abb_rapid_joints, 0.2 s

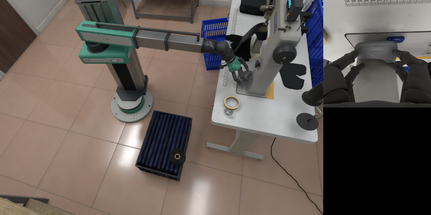R joints -78 169 175 0 -50 -91, 246 961 830, 13 63 -77, -98 19 -1, 76, tips 18 -50 146, 18 42 146, -18 39 147, -18 -39 147. Torso joints 688. Camera 995 647 1745, -48 -15 -86, -10 99 -12
MoveAbsJ [-78.5,169.2,174.7,0.1,-50.2,-91.0], vmax, fine, tool0;
g_MoveTo 76.1;
Set_thumb [18.4,-49.6,145.5];
Set_index [18.4,42.4,145.8];
Set_middle [-18.4,39.3,147.4];
Set_ring [-18.4,-39.2,147.2];
Set_torso [688.5];

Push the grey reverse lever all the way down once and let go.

MoveAbsJ [-78.6,163.3,168.7,-0.3,-46.5,-90.9], vmax, fine, tool0;
g_MoveTo 126.1;
Set_thumb [18.4,-67.8,146.1];
Set_index [18.4,92.2,134.1];
Set_middle [-18.4,67.3,146.9];
Set_ring [-18.4,-67.2,146.7];
